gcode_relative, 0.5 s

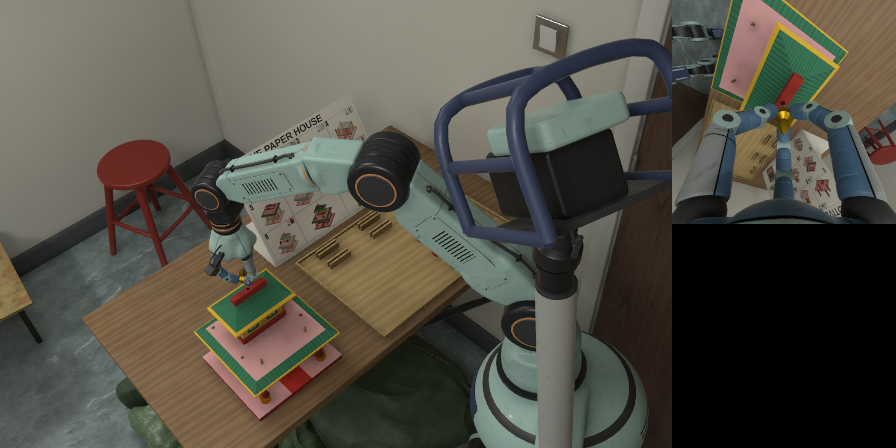R 583 -11 275, -1 -1 -100, 87 -50 -1, 16, tips 0 -16 146, 14 8 146, -14 8 146. Base. Camera -25 841 1376, 29 -66 -69, -94 -32 -10

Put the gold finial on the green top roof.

G91 G1 X-1.0 Y-0.8 Z-4.7 A-0.1 B-0.4 C0.0 S1.0
M100 (index) 0.9 0.1 0.9
